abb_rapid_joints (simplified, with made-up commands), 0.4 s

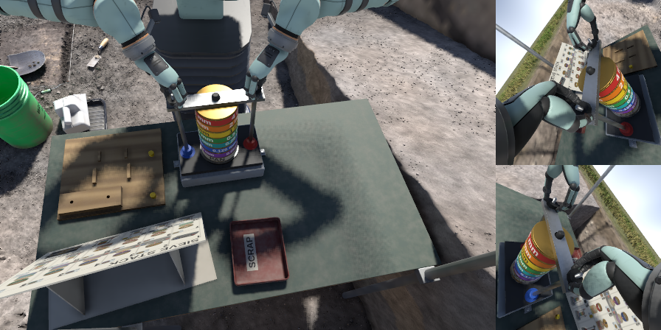R joints 88 58 -73 122 87 -68 65, 437 -41 1034, 0 0 -100, 70 71 0, 20, tips 9 26 103, 21 58 105, 4 60 105. L joints 68 77 -54 133 92 -70 55, 414 155 1033, 0 0 -100, -75 66 0, 20, tips 19 -26 103, 16 -61 105, 3 -55 105. Torso joints 269. Base. Camera 900 89 1587, -46 6 -89, 4 100 4
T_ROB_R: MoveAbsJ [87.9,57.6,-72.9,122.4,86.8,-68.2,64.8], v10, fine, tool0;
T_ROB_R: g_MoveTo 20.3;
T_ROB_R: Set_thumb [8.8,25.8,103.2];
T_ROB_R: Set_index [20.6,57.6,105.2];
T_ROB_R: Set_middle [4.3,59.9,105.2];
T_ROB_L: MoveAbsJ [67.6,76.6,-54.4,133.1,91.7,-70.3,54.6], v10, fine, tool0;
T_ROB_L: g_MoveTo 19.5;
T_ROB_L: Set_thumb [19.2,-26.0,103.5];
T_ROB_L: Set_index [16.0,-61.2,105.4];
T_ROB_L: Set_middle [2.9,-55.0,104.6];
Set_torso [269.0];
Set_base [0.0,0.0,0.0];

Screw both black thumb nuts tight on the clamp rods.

T_ROB_R: MoveAbsJ [92.5,54.8,-76.9,125.4,82.6,-80.7,94.5], v50, fine, tool0;
T_ROB_R: g_MoveTo 4.8;
T_ROB_R: Set_thumb [19.8,54.8,89.0];
T_ROB_R: Set_index [17.1,36.3,97.2];
T_ROB_R: Set_middle [3.7,46.4,100.5];
T_ROB_L: MoveAbsJ [65.4,76.2,-52.0,127.0,106.2,-65.4,23.6], v80, fine, tool0;
T_ROB_L: g_MoveTo 3.7;
T_ROB_L: Set_thumb [13.3,-55.0,89.5];
T_ROB_L: Set_index [16.7,-35.9,96.6];
T_ROB_L: Set_middle [4.0,-46.2,101.0];
